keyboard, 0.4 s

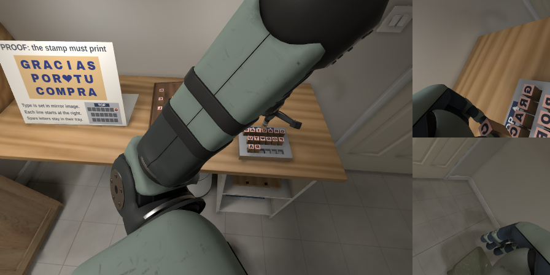R 471 378 -178, 0 100 0, 98 0 20, 81, tips 13 -10 103, 18 89 104, 3 90 105, -11 90 102. L 201 474 406, -1 100 0, -47 -1 -88, 4, tips 12 -28 104, 13 -53 105, 5 -37 53, -9 -36 47. Base. Head 58 54. Camera 581, 0 81 58, 100 0 0

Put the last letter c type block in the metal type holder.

R> a1 L> d47 f6 s59 q19 x4
